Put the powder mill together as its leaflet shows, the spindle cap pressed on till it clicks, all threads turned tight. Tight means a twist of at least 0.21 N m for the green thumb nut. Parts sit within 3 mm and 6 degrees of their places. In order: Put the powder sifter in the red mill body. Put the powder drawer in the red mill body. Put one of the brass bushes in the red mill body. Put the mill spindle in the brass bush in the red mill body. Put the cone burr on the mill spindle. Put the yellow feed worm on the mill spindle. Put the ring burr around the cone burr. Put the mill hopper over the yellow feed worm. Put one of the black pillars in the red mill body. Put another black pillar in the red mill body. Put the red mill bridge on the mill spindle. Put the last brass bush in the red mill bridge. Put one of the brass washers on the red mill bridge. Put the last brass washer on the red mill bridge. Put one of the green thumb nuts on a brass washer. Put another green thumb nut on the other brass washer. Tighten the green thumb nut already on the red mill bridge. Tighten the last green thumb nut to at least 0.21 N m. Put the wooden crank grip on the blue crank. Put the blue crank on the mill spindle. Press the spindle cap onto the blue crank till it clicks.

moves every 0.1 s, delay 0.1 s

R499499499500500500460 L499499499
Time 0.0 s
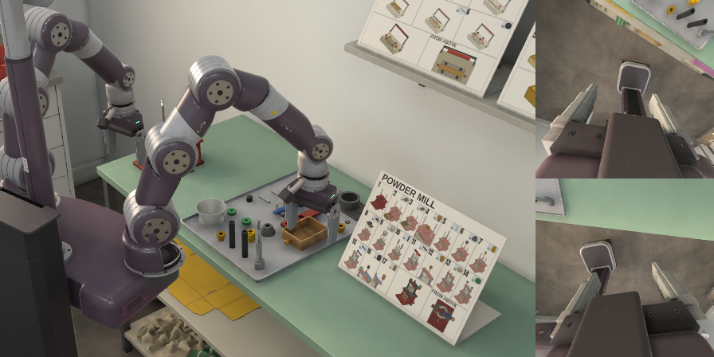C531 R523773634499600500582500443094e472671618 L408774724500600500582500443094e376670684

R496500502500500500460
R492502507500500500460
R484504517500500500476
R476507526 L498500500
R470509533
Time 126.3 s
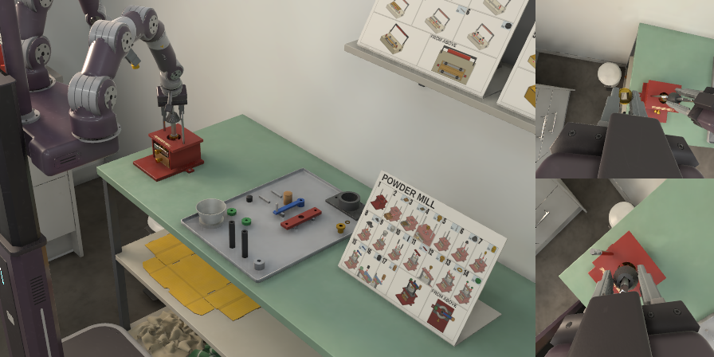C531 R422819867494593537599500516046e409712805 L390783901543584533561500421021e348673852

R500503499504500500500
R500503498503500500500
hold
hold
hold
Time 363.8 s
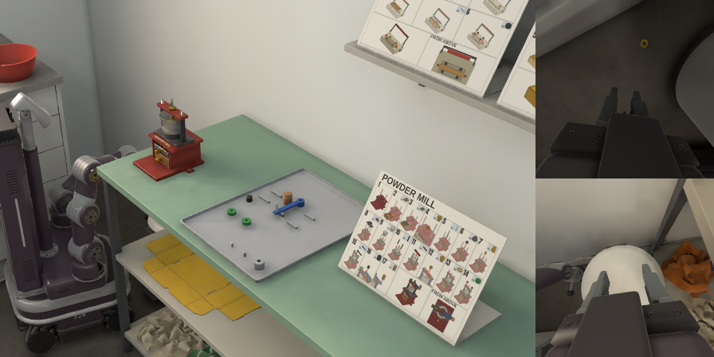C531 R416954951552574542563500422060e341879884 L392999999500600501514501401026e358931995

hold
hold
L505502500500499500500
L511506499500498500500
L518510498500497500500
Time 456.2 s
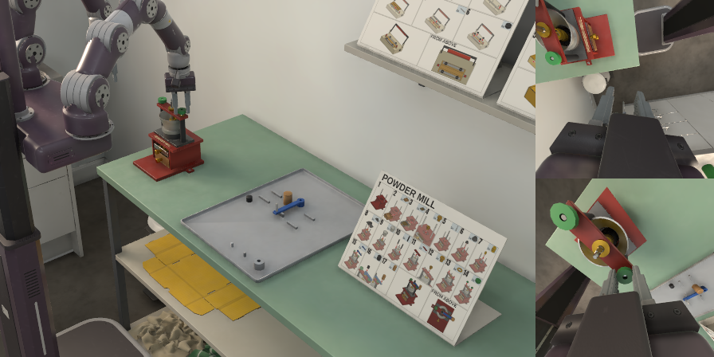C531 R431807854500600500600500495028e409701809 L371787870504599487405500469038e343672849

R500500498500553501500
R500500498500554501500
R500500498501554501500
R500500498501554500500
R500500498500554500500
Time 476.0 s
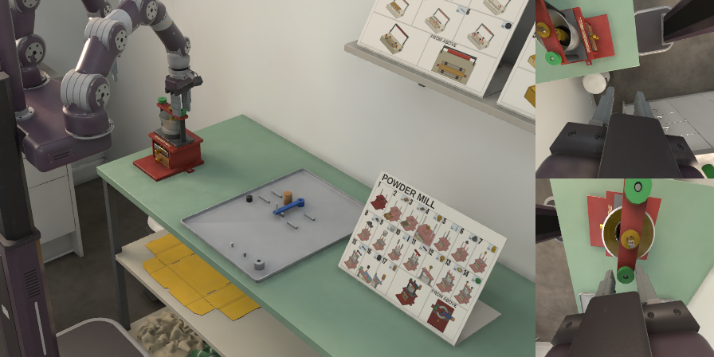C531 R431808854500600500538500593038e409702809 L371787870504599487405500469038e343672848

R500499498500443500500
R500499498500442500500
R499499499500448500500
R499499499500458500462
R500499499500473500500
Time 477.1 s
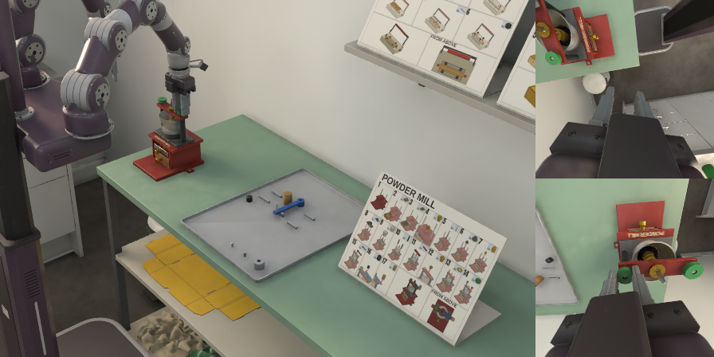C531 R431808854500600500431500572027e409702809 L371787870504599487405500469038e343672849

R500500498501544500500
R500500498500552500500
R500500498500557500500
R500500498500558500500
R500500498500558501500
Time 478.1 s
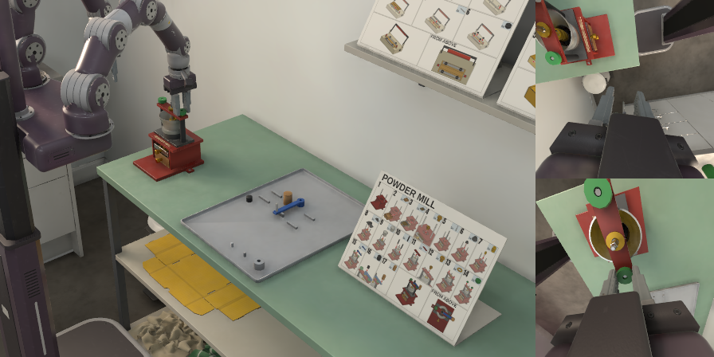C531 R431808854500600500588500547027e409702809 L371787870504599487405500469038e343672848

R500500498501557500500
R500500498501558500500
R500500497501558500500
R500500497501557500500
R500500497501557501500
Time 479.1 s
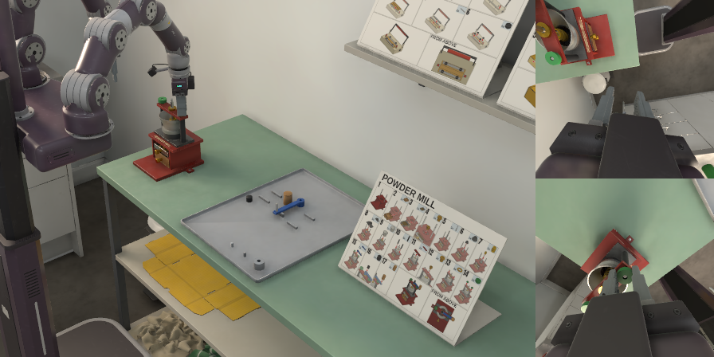C531 R431808854501600499493499400027e409702809 L371787870504599487405500469038e343672848

R499500498501558501500
R500500498501558500500
R500500498501558500500
R500500498501556500500
R500500498501549500500
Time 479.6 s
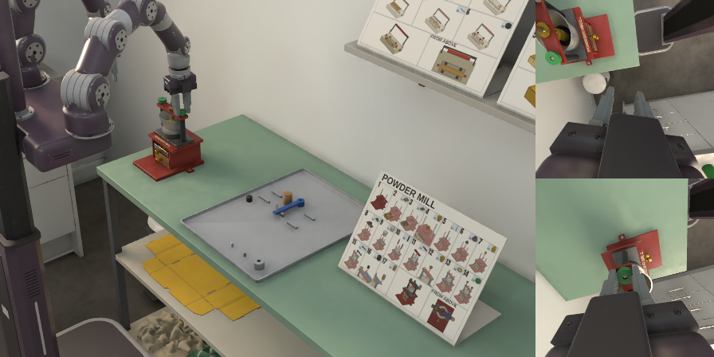C531 R431808854500600499409500457027e409703809 L371787870504599487405500469038e343672848

R500500498501537500500
R500500498501521500500
hold
hold
hold
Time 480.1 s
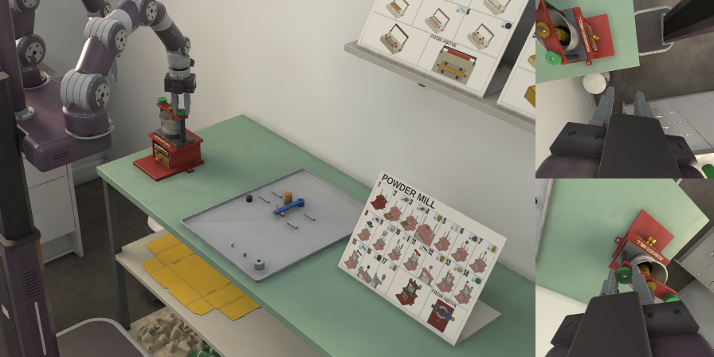C531 R431808854500600499401500513027e409703809 L371787870504599487405500469038e343672848

R500499498500500500500
hold
hold
hold
R500499498500500500500
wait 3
R500499498500500500511
hold
hold
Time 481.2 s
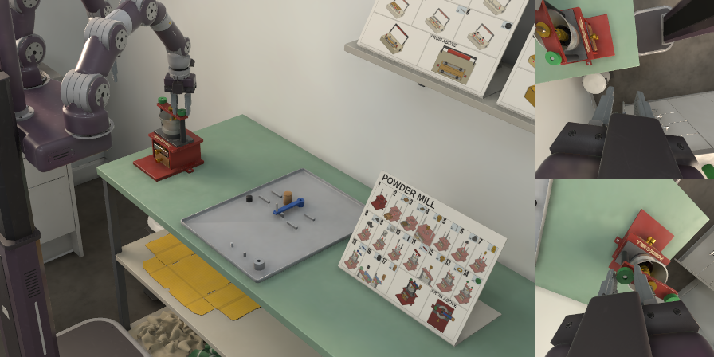C531 R431808854499600499401500514038e409703809 L371787870504599487405500469038e343672848

hold
R500499500501496500500
R500499500501484499500
R500500499501470499500
R499500498500457500500
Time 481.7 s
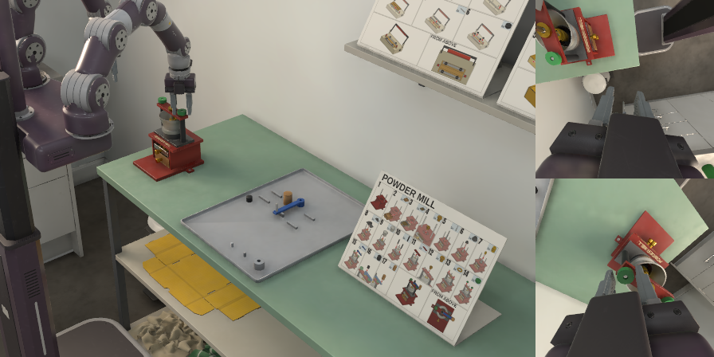C531 R431808854500600500400500491038e409702809 L371787870504599487405500469038e343672848

R500499498500448500500
R500499499500445499500
R500499499500444499500
R499499499500444500500
R500499499500443500500
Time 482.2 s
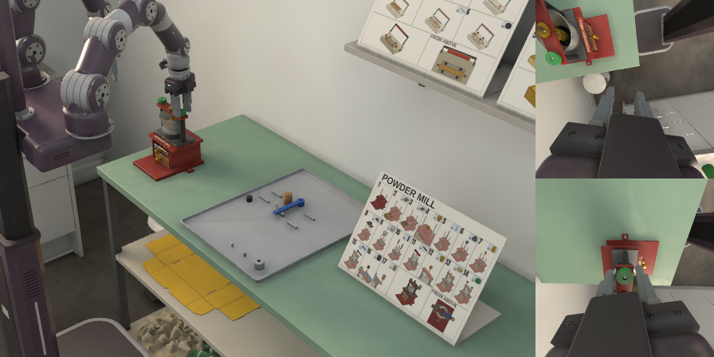C531 R431808854500600500454500411038e409702809 L371787870504599487405500469038e343672848

R500499498500444500500
R500499498500443499500
R500499499500444499500
R499499499499444500500
R499499499499445500500
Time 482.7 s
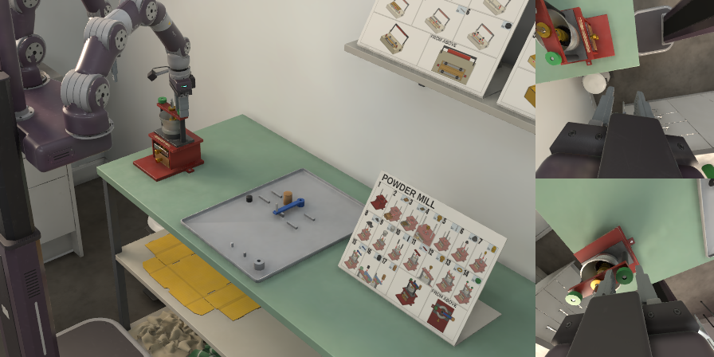C531 R431808854500600501545500411038e409702808 L371787870504599487405500469038e343672848

R500499499500445499500
R500499498500444499500
R500499498500443500500
R499499499500444500500
R500499499500445499500
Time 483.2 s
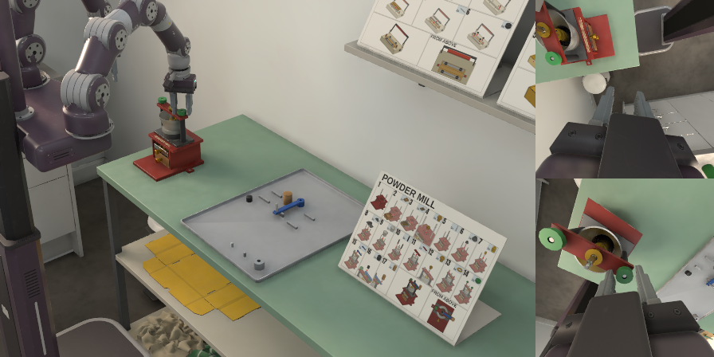C531 R431808854500600500600500492038e409702808 L371787870504599487405500469038e343672848

R500499499500444499500
R499499498500443499500
R499499498500443499500
R500499499500444499500
R500500499499444500500
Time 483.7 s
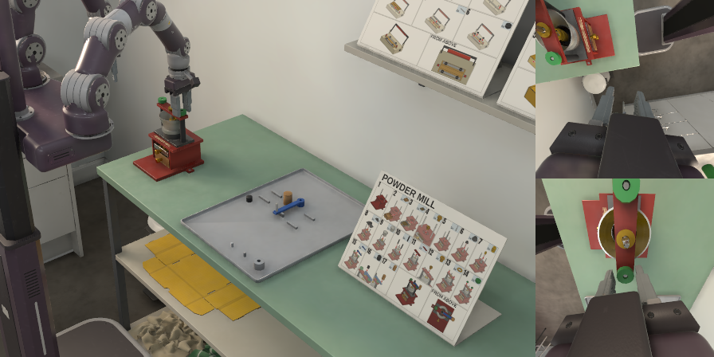C531 R431808854500600501548499588038e409702808 L371787870504599487405500469038e343672848

R500500498499444500500
R500499499500445500500
R500499499501446499500
R500499499501454499500
R499499498500466500462
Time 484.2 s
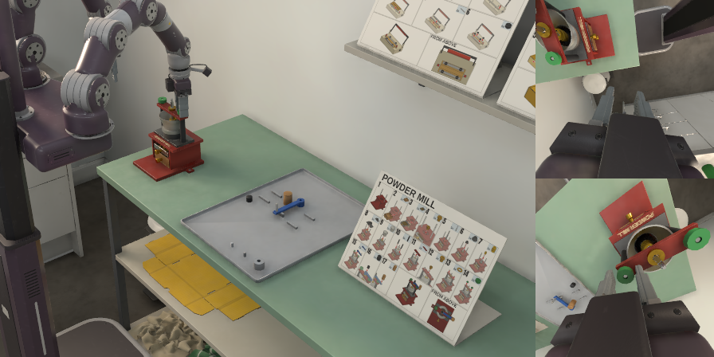C531 R431808854500600500461500592038e409703809 L371787870504599487405500469038e343672848

R499499498500481500500
R500499499
hold
hold
hold
R500499498500514500500
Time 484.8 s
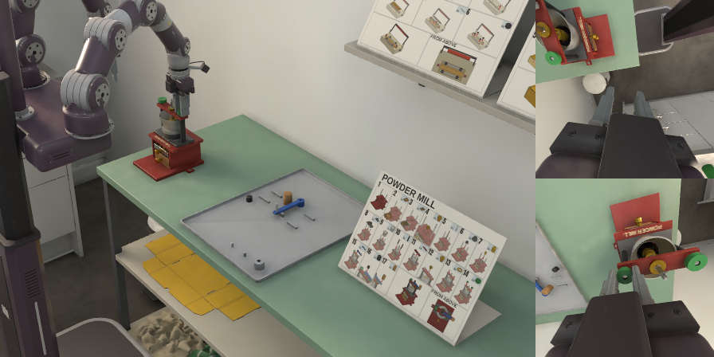C531 R431808854500600500440500580027e409703809 L371787870504599487405500469038e343672848

R500499498500529500500
R500499498500542500500
R500499498500550500500
R500499498500555500500
R500499498500556501500
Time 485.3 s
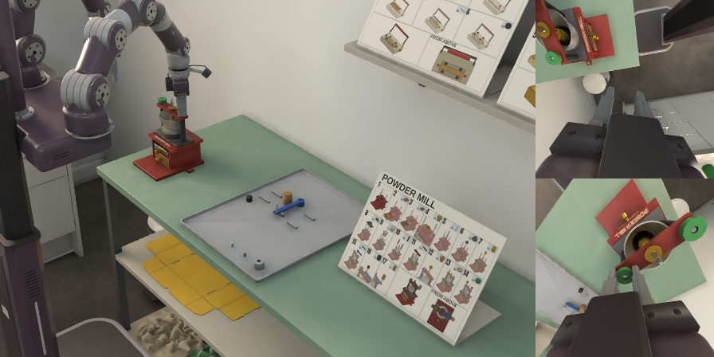C531 R431808854500600500493500600027e409703809 L371787870504599487405500469038e343672848

R500499498501556501500
R500499498501556501500
R500499498501555500500
R500499498501555500500
R500499498501556501500
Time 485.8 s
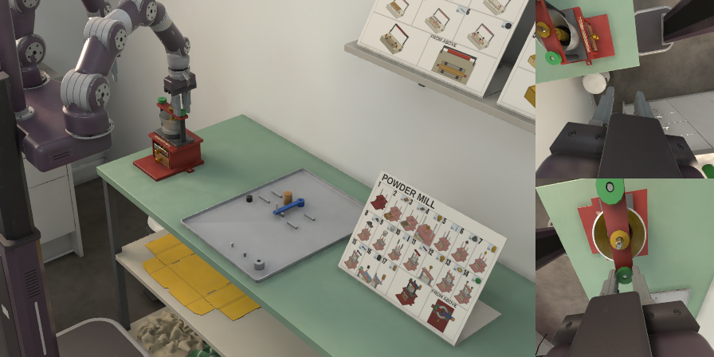C531 R431808854501600500582500558027e409703809 L371787870504599487405500469038e343672848

R500499498501555501500
R500499498501556500500
R500499498501555500500
R500499498501556501500
R500499498501556501500
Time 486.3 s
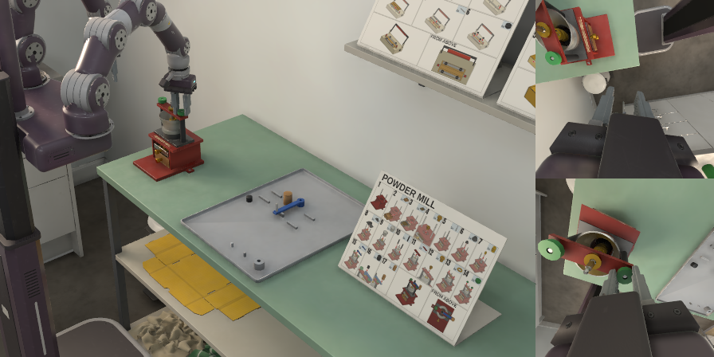C531 R431808854501600499592499460027e408703809 L371787870504599487405500469038e343672848

R500499498501555500500
R500499498501556500500
R500499498501555500500
R500499498502556500500
R500499498502556500500
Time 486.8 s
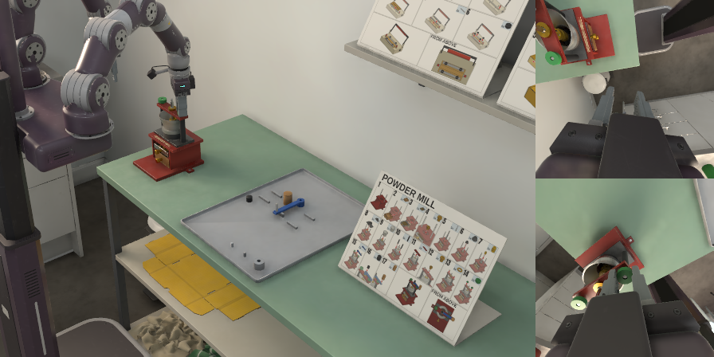C531 R431808854500600499503499400027e409703809 L371787870504599487405500469038e343672848

R500499498501554500500
R500499498501546500500
R500499498501536500500
R500499498501520500500
R500499498501507500500
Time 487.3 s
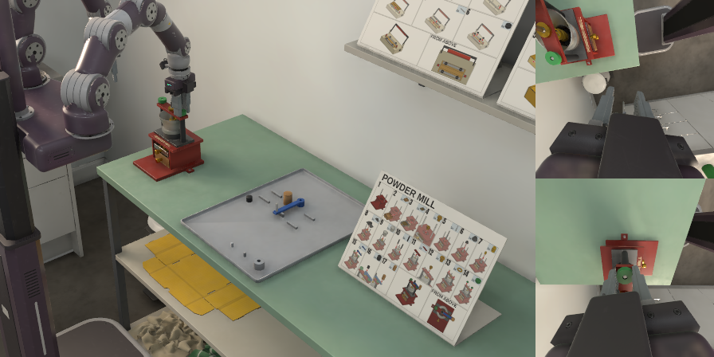C531 R431808854500600499429499430027e409703809 L371787870504599487405500469038e343672848

hold
hold
R500499498501504500500
R500499498501509500500
R500499498501513500500
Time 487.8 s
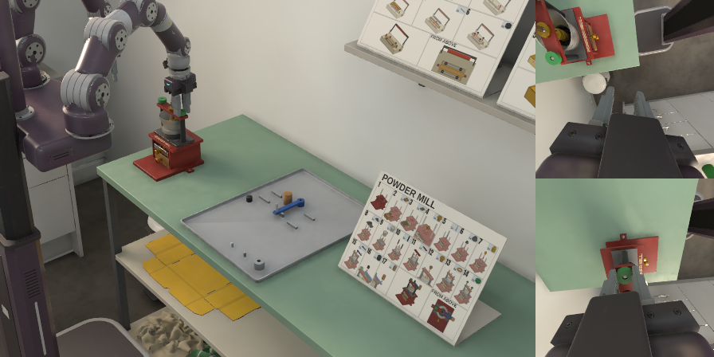C531 R431808854500600499424499435027e409703809 L371787870504599487405500469038e343672848

R500499498501515500500
R500499498501516499500
R500499498501516499500
R500499498501517500500
R500499498501517500500
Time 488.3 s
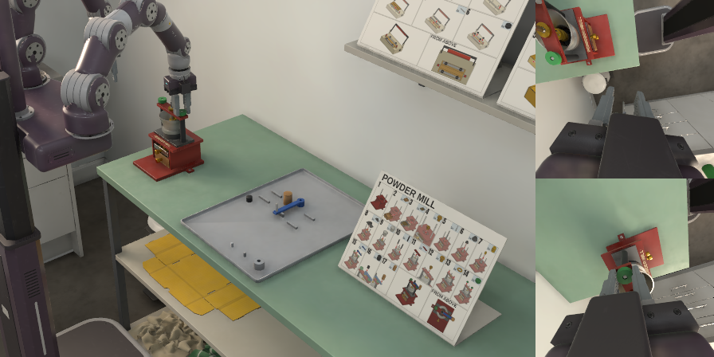C531 R431808854500600500409499458027e409703809 L371787870504599487405500469038e343672848

R500499498501515500500
R500499498501511500500
R500499498500506499500
hold
hold
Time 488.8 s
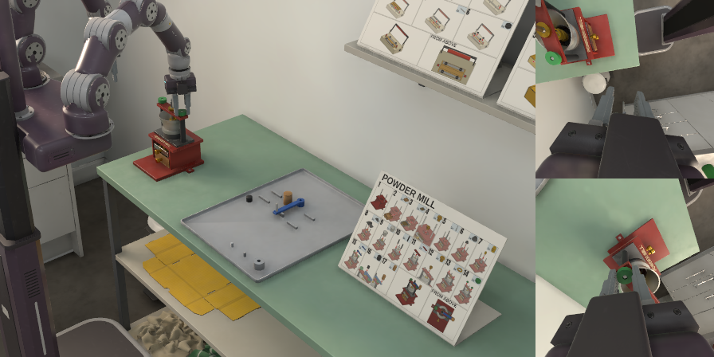C531 R431808854500600500403500476027e409703809 L371787870504599487405500469038e343672848

R500499498500501500511
hold
hold
hold
R500498499
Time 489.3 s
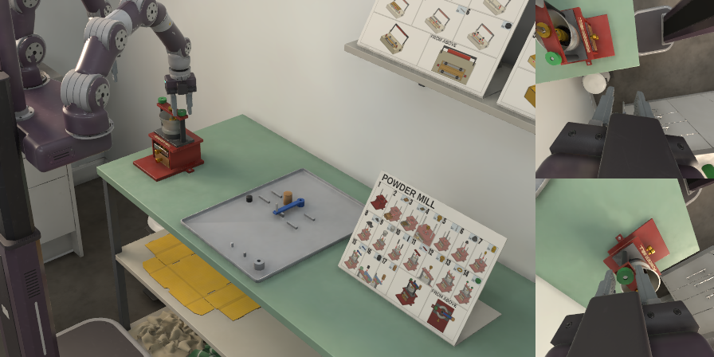C531 R431808854499600500403499477038e409703809 L371787870504599487405500469038e343672848

R500492499
R501486497500499499500
R508479489500493499500
R517476480500485500500
R527478470500477500500
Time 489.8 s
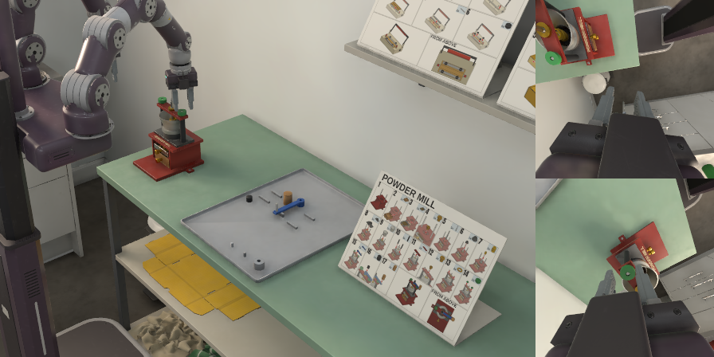C531 R433802851500600500404500471038e409699806 L371787870504599487405500469038e343672848

R533482463500472500500
R535485461499470500500
R536485461499469499500
R536484461499469499500
R533485462499471500500
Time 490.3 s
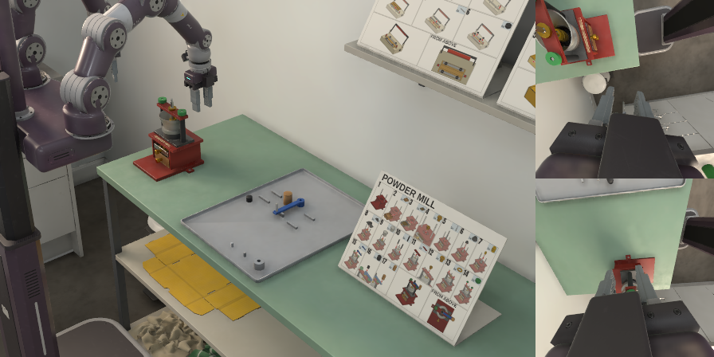C531 R451793833500600501432501427038e416690794 L371787870504599487405500469038e343672849

R529487467499474500500
R525489472499479499500
R518492480499485499500
R510495487499491500500
R504497494499495500500
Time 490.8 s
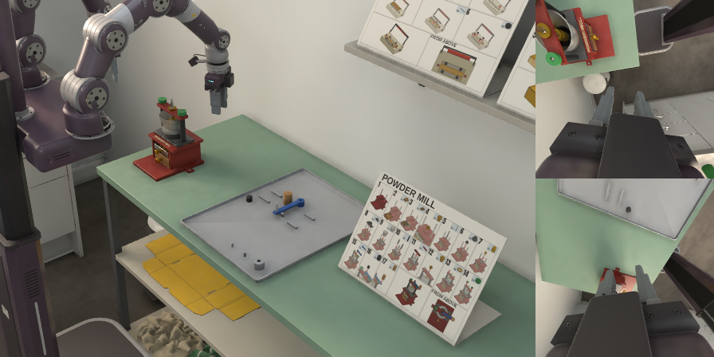C531 R464788818500600501465501406038e422686784 L371787870504599487405500469038e343672848

R501499498
hold
hold
L499499499
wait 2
R498499500
hold
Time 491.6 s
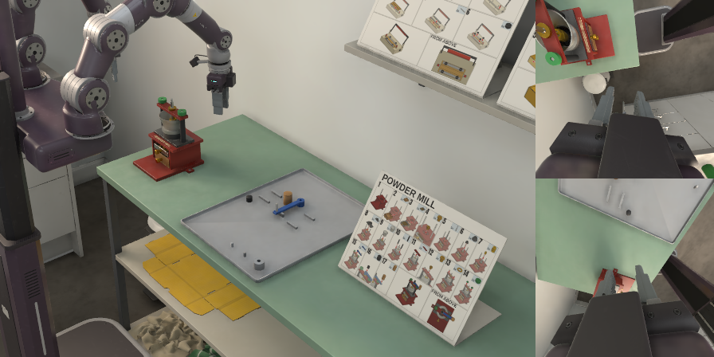C531 R464787818500600500467500405038e423686784 L371787870504599487405500469038e343672848

hold
hold
B500498500
B500490500
B500480500
R502500496501500500500 B500469500
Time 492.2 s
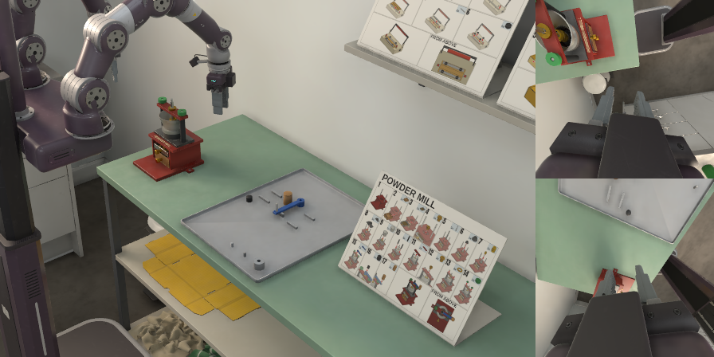C531 R465787817501600499467500405038e425686780 L372787869504599487405500469038e346672845

B499459499
B499449499
B499443500
B500438500
B499434499
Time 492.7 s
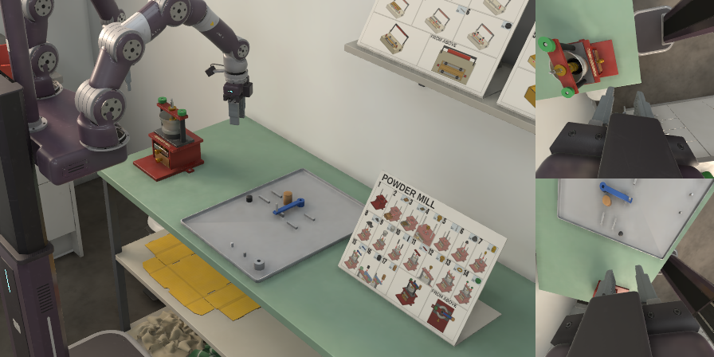C531 R479787798500600500467500406038e438686764 L386787850504599487405500469038e358672829

B499432499
B499432499
B500433500
B500436500
B499441499
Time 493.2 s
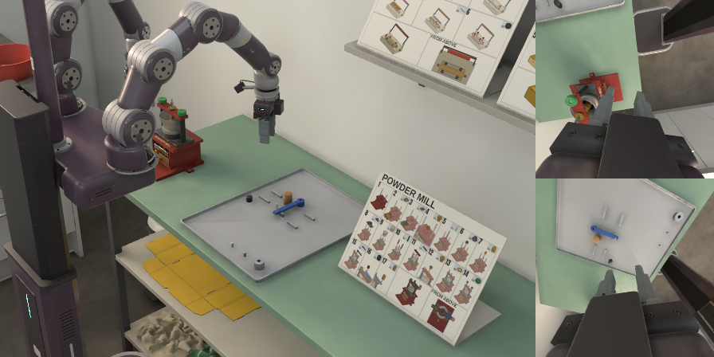C531 R504787767500600500467500406038e464686730 L411787819504599487405500469038e385672796

B499448499
B499457500
B500466500
B500476500
B500487500
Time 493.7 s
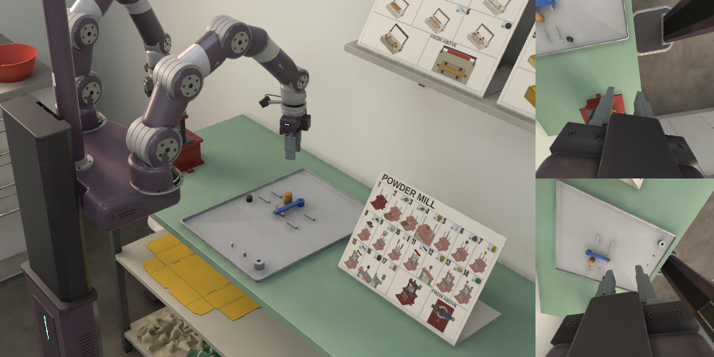C531 R518787748500600501467501406038e477686714 L425787800504599488405500469038e398672779

hold
hold
hold
hold
hold
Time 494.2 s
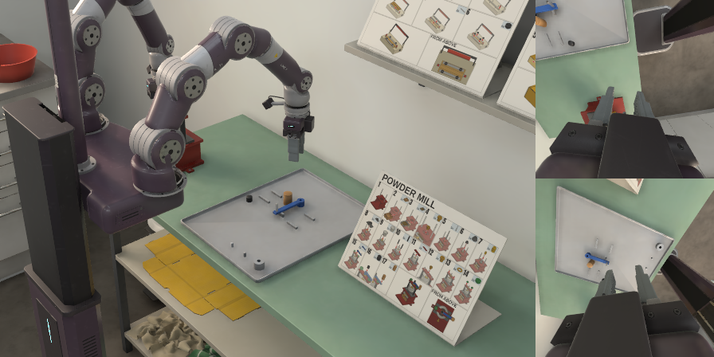C531 R519787747500600500467500406038e477686713 L426787800504599487405500469038e398672778

hold
hold
hold
hold
L505503499499498500506
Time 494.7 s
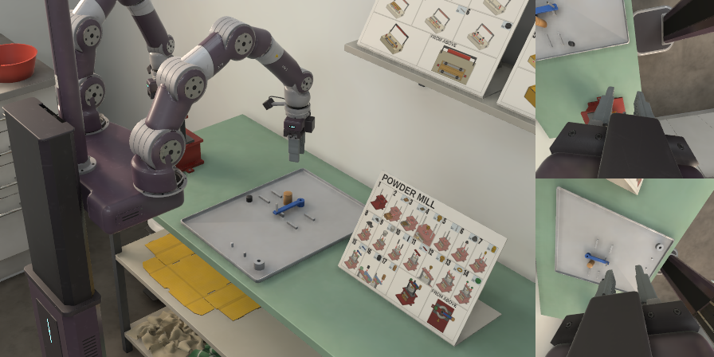C531 R519787747500600500467500406038e477686713 L426787799504599487405500469038e398672778

L513508498498495500500
L525515498498491499500
L535520498497487498500
L541524497496485497500
L544527497496483497500
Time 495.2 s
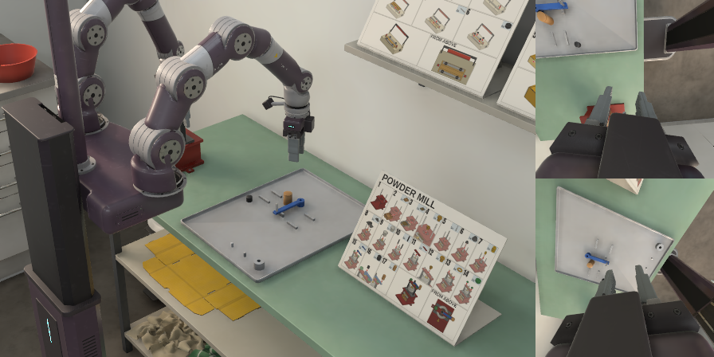C531 R519787747500600500467500406038e477686713 L439794799507598484411499455044e409680784

L546528497496483496500
L547528497496483495500
L547528498496482495500
L546527499497482495500
L547527499497482495500
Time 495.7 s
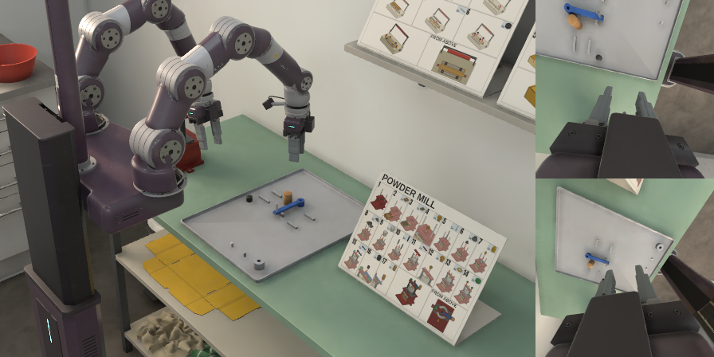C531 R519787747500600500467500406038e477686713 L461808797516597480426498432044e422693787

L548527498497482494500
L548527499498482494500
L547527500498483494500
L548527499498483494500
L548527500499482493500
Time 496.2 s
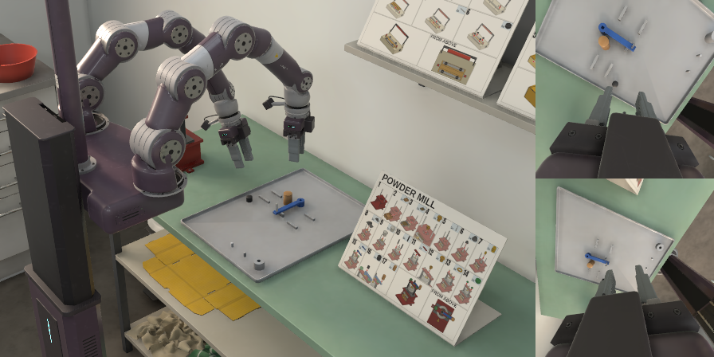C531 R519787747500600500467500406038e477686712 L486824796530594482451499413044e435712787

L547527500499482493500
L545526500499483494500
L541522500500485494500
L534518501500487495500
L524512501500491496500
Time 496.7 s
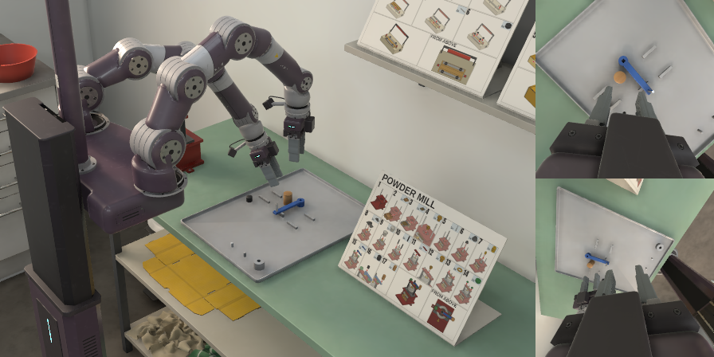C531 R519787747500600500467500406038e477686712 L510838795542590490479499402044e445733783

L514507500500494497500
L507502501
L502500501
L500499500501500499500
L499499500
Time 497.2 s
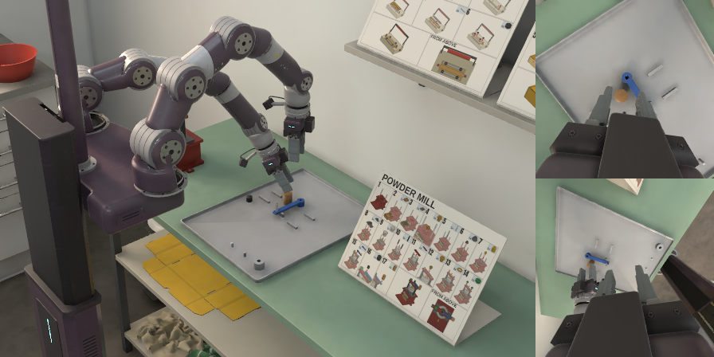C531 R519787747500600500467500406038e477686712 L518842796546589494489499401044e447740781

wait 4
L498499500
hold
hold
hold
L497504501500500499500
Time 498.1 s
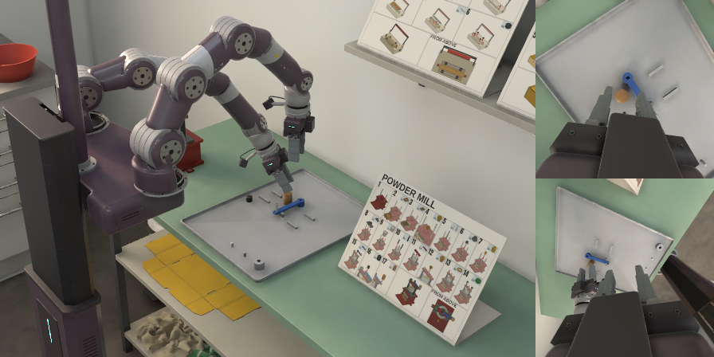C531 R519787747500600500467500406038e477686712 L518842796546588495489500401044e447740781

L497511502500501499500
L497518501
L498521501
L499519500
L499513500
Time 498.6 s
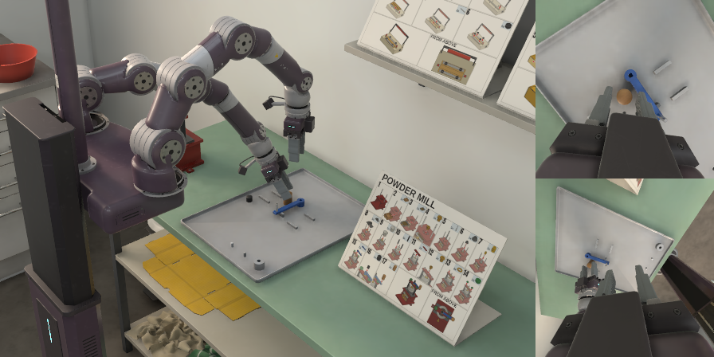C531 R519787747500600500467500406038e477686712 L518851797547588494488500401044e446748782

L499505499
hold
L499499499500500499500
hold
hold
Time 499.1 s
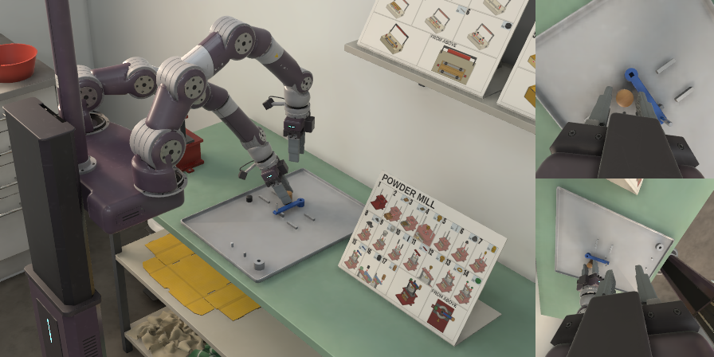C531 R519787747500600500467500406038e477686712 L518853796547588494488500401044e446752782

L498498500500500500460
L498498500500500500460
L498498500500500500465
L499499499
L499498499
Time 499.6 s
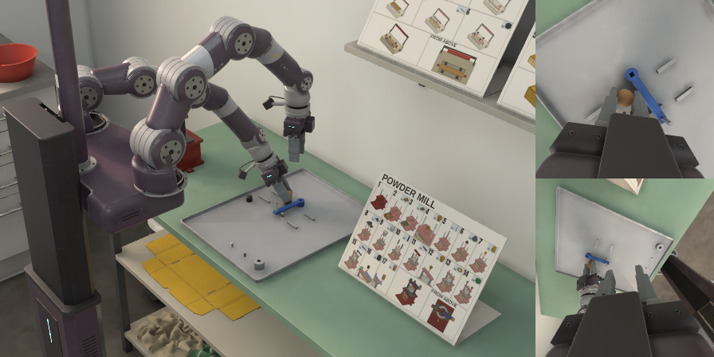C531 R519787747500600500467500406038e477686712 L518853797547588494488500401027e445752782

L499491499
L497482500
L491470502
L483460504
L474454505
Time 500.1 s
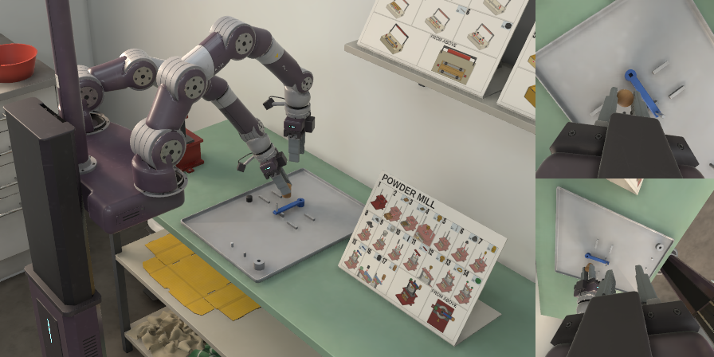C531 R519788747500600500467500406038e477686712 L515842798548588495488500401027e444739783

L467453506
Re501502501 L465454507e482447507
L465454508
L466455508
L466455508
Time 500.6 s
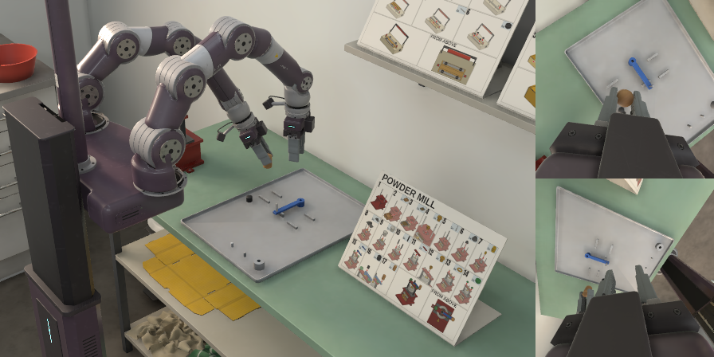C531 R519787747500600500467500406038e477686712 L500820802548587495488500401027e436717785

L466454507
L466454507
L466454508
L466455508
L470461506
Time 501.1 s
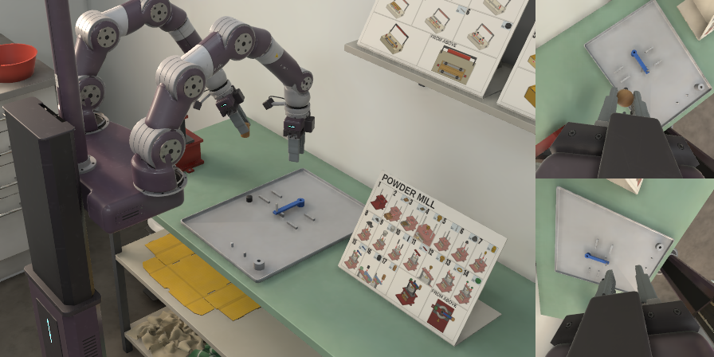C531 R519787747500600500467500406038e477686712 L481793807548588495488501401027e417689784

L476468505
L482476504
L489485503
L494492501500500501500
hold
